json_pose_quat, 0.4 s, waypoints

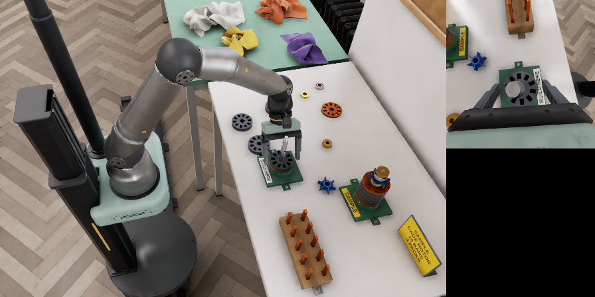R 507 -91 66, -3 -50 -87, -100 5 0, 92. Base. Camera 176 -701 976, 14 60 -79, 97 -23 0
{"arm": {"position": [0.507, -0.091, 0.066], "rotation": [0.188, 0.664, -0.701, 0.178], "gripper": 0.092}, "base": [0.000, 0.000, 0.000]}

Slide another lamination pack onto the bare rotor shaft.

{"arm": {"position": [0.498, -0.065, 0.081], "rotation": [0.187, 0.670, -0.696, 0.179]}}
